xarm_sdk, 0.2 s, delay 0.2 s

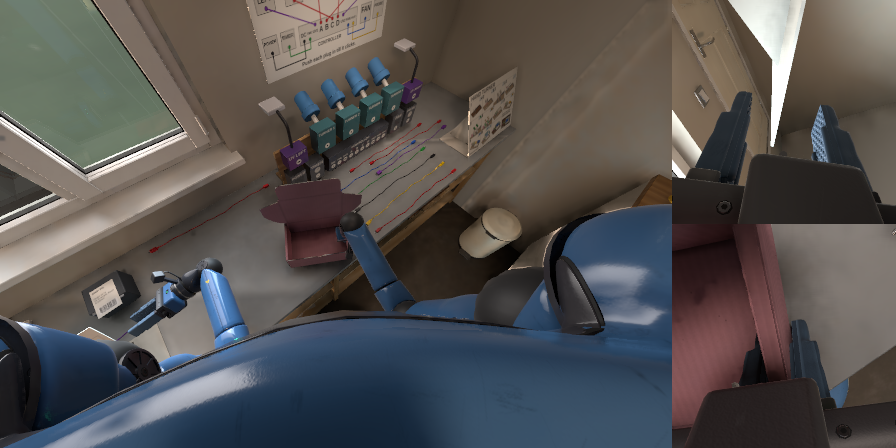R 476 -120 45, 23 -2 -97, -1 -100 2, 13. L 242 529 202, -55 83 -3, -73 -47 49, 48. Base. Camera 95 -10 886, 47 -8 -88, -16 -99 0
right.set_servo_cartesian([476.5, -120.1, 44.6, 179.0, -13.1, -0.2])
right.set_gripper_position(119)
left.set_servo_cartesian([241.6, 529.1, 202.1, 93.2, 60.7, -143.5])
left.set_gripper_position(436)
base.move(0.0, 0.0, 0.0)

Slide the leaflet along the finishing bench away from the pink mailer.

right.set_servo_cartesian([476.5, -120.0, 45.0, 179.2, -13.2, -0.3])
right.set_gripper_position(60)
left.set_servo_cartesian([213.5, 568.6, 201.6, 93.9, 61.1, -146.0])
left.set_gripper_position(363)
